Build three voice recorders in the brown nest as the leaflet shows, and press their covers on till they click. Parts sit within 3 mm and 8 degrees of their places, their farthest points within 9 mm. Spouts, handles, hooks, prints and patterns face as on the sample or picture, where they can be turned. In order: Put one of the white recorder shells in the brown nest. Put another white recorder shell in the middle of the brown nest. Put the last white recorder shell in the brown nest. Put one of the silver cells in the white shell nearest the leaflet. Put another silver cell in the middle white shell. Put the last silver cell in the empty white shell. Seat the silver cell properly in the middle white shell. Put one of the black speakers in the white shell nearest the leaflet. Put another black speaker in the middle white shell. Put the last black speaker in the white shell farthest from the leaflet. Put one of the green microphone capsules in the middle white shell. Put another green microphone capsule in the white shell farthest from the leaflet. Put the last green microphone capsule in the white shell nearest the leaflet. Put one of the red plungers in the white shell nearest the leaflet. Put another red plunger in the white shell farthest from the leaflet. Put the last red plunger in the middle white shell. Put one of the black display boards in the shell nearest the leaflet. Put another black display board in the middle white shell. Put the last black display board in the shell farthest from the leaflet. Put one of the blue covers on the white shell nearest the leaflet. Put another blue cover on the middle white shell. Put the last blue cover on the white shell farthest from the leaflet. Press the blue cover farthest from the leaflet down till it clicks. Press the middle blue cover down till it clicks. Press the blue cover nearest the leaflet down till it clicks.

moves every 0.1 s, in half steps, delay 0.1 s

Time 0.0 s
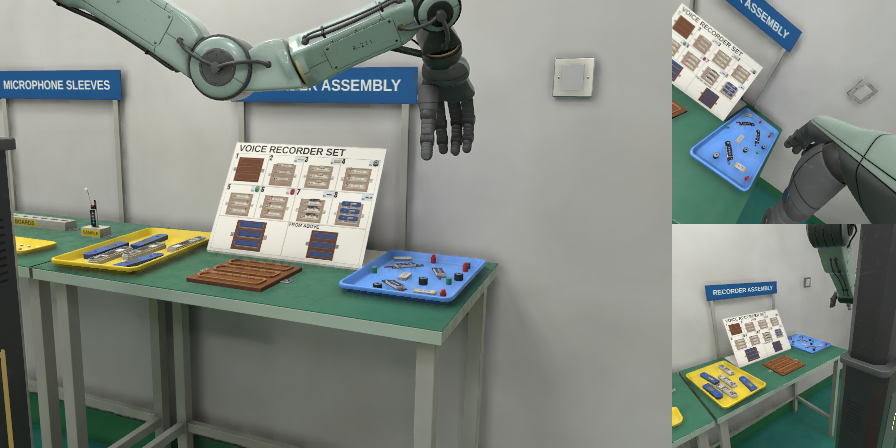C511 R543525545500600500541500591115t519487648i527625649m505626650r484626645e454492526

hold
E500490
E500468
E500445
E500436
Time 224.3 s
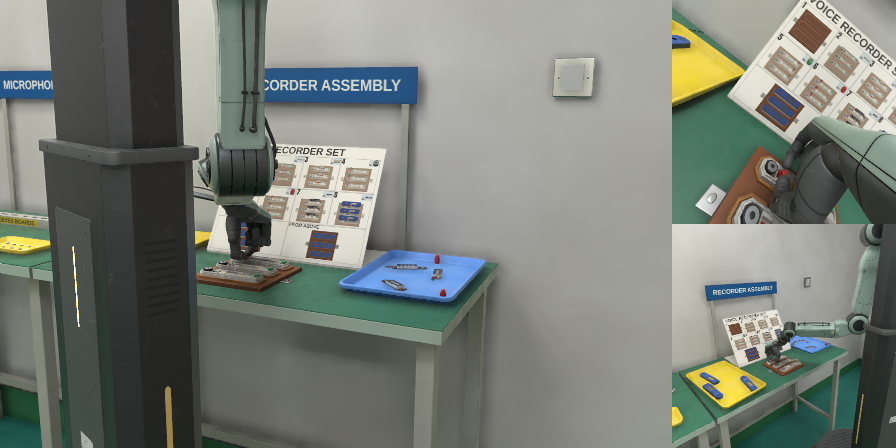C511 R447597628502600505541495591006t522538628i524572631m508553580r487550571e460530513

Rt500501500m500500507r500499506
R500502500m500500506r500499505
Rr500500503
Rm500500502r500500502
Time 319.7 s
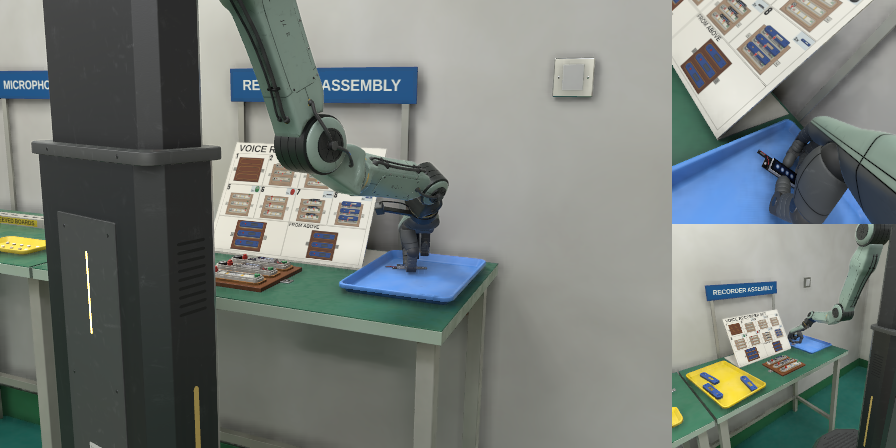C511 R542602626500600506504494600006t522537627i524572630m508551586r487548576e487523534

Rm500500496r500500497
Ri501496499m500500496r500500497
R498496500
R498486498500502500500m500501497r500501498
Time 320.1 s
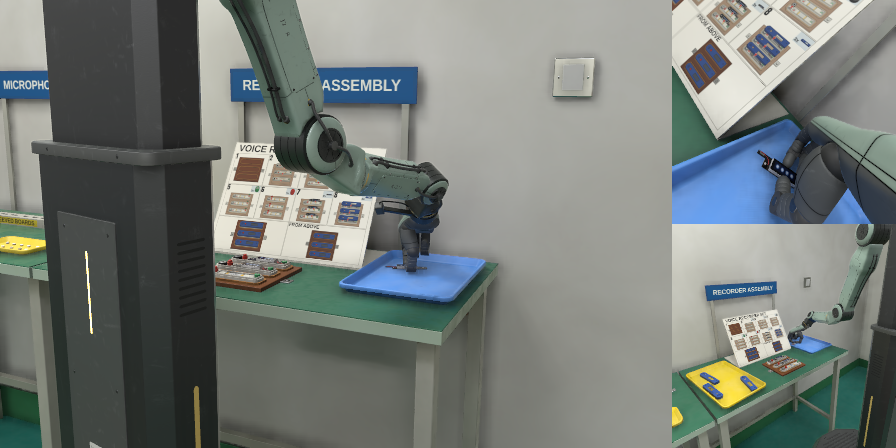C511 R542602626500600506504494600005t522537628i524572630m508551582r487548573e487523534

R498460487500508500500
R497438475498516500500
R495434460498528500500t500503499m500501499r500501498
R495440450500536500500
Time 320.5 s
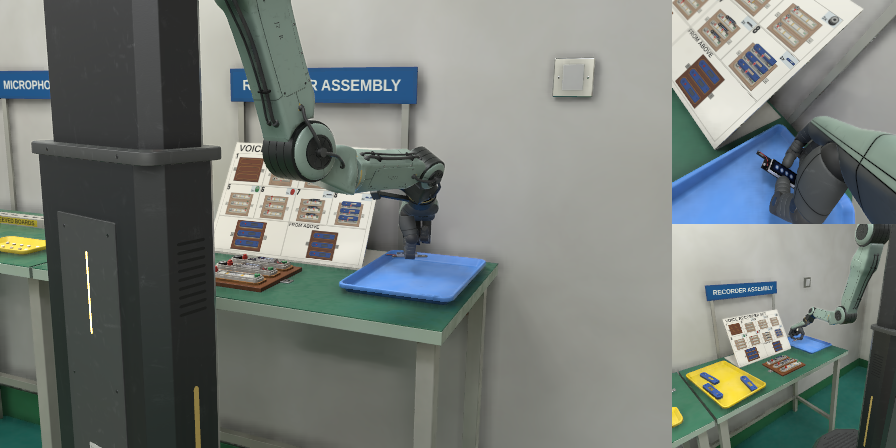C511 R541592622501600505513495599006t522537628i524572631m508552579r487549571e483525530

R493448440498542500500
R494454426498552502500
R492460415498560502500
R492464413496562501500
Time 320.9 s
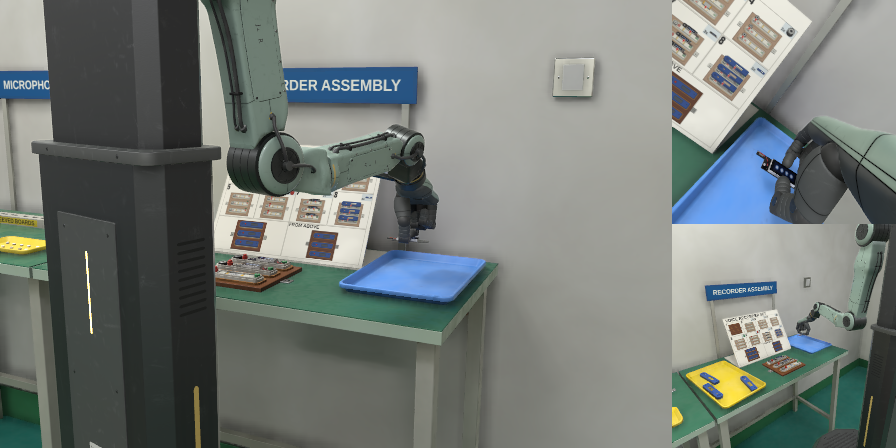C511 R540581607502600504547495588006t522537628i524572631m508553578r487550569e470529517

R492464413496562501500
R492464413498562502500
R492466413498562502500
R492466413496562501500
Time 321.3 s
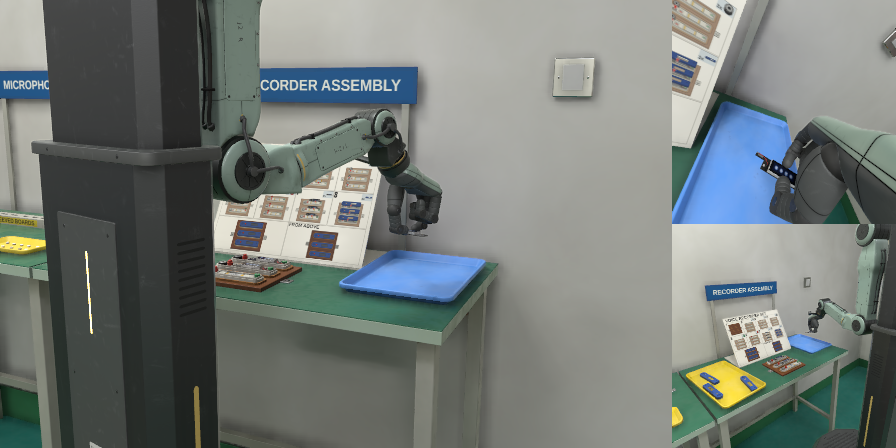C511 R538573588502600503582497557006t522537628i524572631m508553578r487550569e458530505

R494464411495562503500
R494464411497562504500
R493466417498560502500
R494470426496554501500
